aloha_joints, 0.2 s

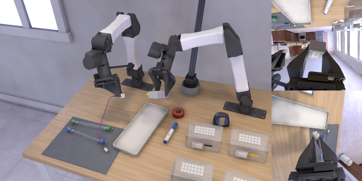R joints 0 1 93 67 70 73, 393 -200 198, 30 35 -89, 87 27 40, 18. L joints 73 17 86 55 150 49, 298 -37 175, 89 7 -46, 5 97 25, 44. Camera 1206 380 947, -69 -42 -60, -46 88 -8
[1.280, 0.288, 1.509, 0.958, 2.624, 0.853, 0.58, 0.004, 0.022, 1.622, 1.167, 1.219, 1.282, 0.24]

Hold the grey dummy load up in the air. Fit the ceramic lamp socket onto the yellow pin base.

[1.274, 0.376, 1.417, 0.925, 2.666, 0.774, 0.45, 0.003, -0.048, 1.725, 1.159, 1.163, 1.486, 0.10]
